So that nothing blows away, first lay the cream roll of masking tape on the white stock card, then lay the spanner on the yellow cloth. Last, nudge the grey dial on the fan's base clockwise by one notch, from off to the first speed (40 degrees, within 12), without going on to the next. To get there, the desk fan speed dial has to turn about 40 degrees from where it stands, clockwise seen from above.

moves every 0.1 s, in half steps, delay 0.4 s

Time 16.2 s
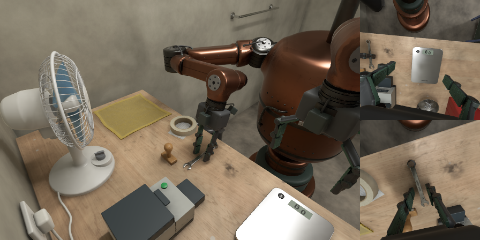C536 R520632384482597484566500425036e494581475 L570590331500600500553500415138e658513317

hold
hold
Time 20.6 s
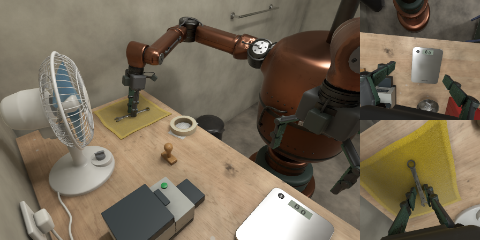C536 R444631448480597487553500415031e510563530 L570590331500600500553500415138e658513317

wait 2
R500478500
R500456498500500502500e502482498
R500424486497500506500e503474496
R501408470494498509500
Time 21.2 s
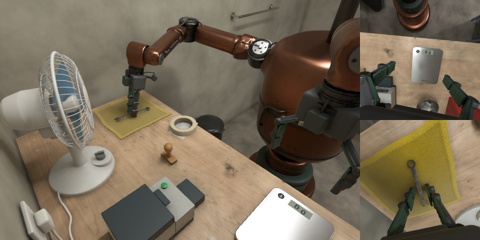C536 R444631448480597487553500415034e510563530 L570590331500600500553500415138e658513317

R502412438489494514500
R501430411485492520520
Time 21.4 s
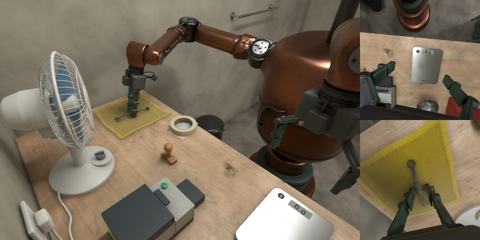C536 R444630448480597487553500415034e510563530 L570590331500600500553500415138e658513317

R501456385482490523500
R499472374482490525500
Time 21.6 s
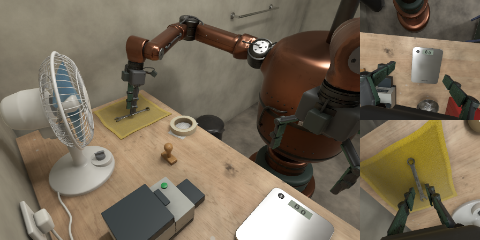C536 R444624447478597486553500415034e510561530 L570590331500600500553500415138e658513317

R501482370482490525500
R502486368480490525500
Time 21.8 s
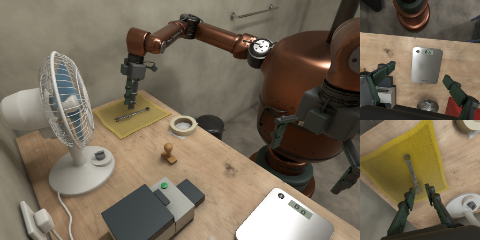C536 R444616442474595483555500416034e510559529 L570590331500600500553500415138e658513317

R502486368480490525500
R500488368479490527500
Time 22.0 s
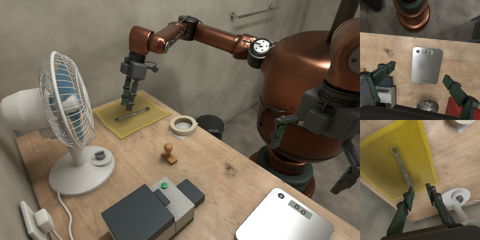C536 R444612432469592477557499418043e508561527 L570590331500600500553500415138e658513317

R497490370479490527500
R493498373480490525500e475546433
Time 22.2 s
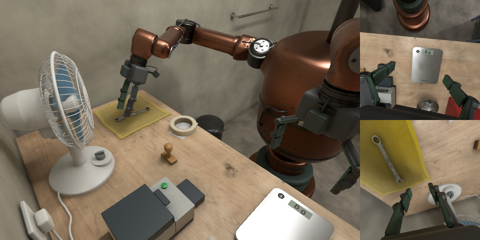C536 R444611421463588472559499419054e505564523 L570590331500600500553500415138e658513317

R485510382482492521500
R478522399487494516500
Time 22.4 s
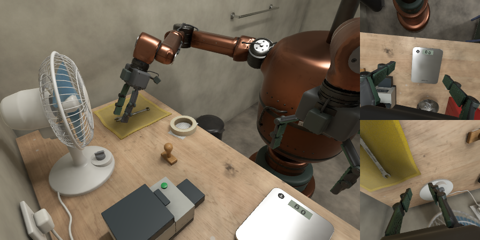C536 R444610410458584466562499421054e503568518 L570590331500600500553500415138e658513317

R476530425
R477528454
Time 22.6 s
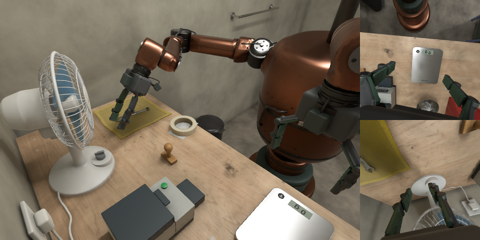C536 R444609399452578460564499423054e500572512 L570590331500600500553500415138e658513317

R484520477
hold
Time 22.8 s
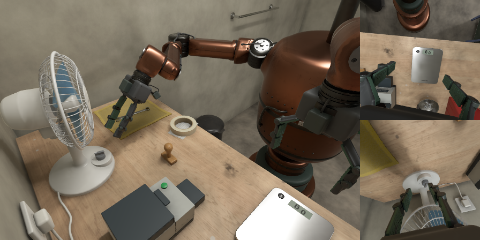C536 R443610389449573455566500425054e498575506 L570590331500600500553500415138e658513317

hold
hold
